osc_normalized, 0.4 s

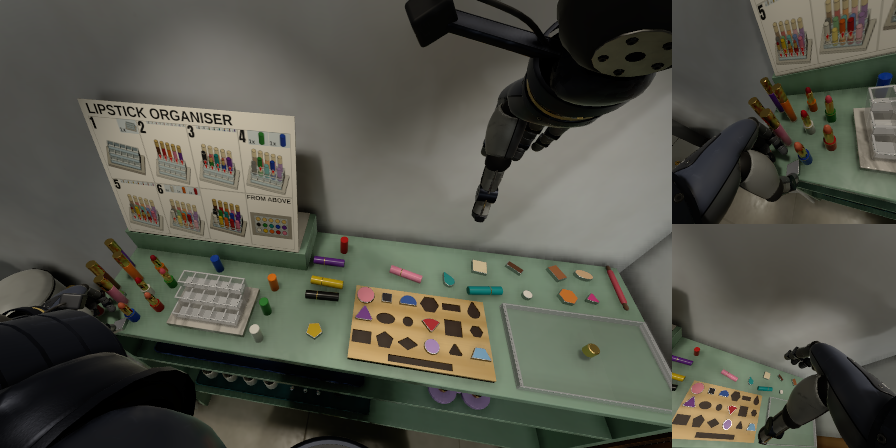R 441 -13 415, 0 0 -100, 100 0 0, 96, tips 15 -12 123, 21 106 124, 4 106 125, -13 107 122, -28 104 102. L 176 564 47, 17 -15 -97, -65 -76 0, 17, tips 15 -24 124, 16 -69 125, 6 -43 74, -10 -40 66, -21 -39 59. Base. Camera 121 33 643, 60 27 -75, 41 -91 0

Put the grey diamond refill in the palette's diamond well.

[0.000, 0.000, 0.000, 0.000, 0.000, 0.000, -1.00, 0.000, 0.000, 0.000, 0.000, 0.000, 0.000, 0.000, 0.000, 0.000, 0.000, 0.000, 0.000, 0.000, 0.000, 0.000, 0.001, 0.001, -0.074, 0.000, 0.000, 0.000, 0.64, 0.000, 0.000, 0.000, 0.000, 0.000, 0.000, 0.000, 0.000, 0.000, 0.000, 0.000, 0.000, 0.000, 0.000, 0.000, 0.000, 0.000, 0.000]
